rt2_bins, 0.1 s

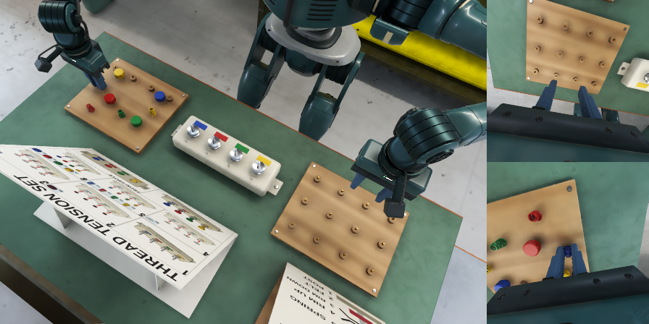R 455 -382 28, -1 -1 -100, 1 -100 1, 14. L 406 329 129, -1 0 -100, 1 -100 0, 42. Base. Camera 734 225 706, -38 -21 -90, -53 85 3

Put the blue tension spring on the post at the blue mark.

0 128 128 133 128 128 128 237 128 128 128 128 128 128 157 128 128 128
